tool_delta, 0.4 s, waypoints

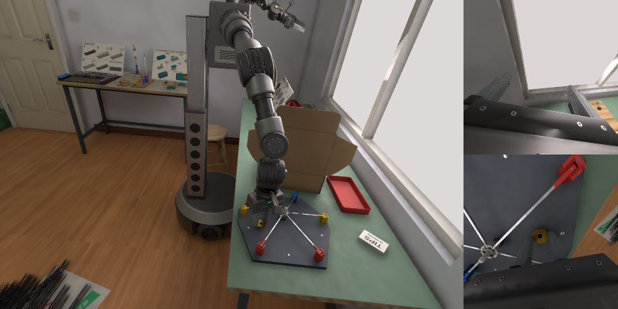R 144 600 562, 0 100 1, -90 1 -44, 30. L 460 56 1691, 92 34 -18, -26 21 -94, 110. Base. Camera 1395, 4 52 85, 100 -7 0

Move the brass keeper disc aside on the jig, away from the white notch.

R501499509500500500470 L500500500 B500500500
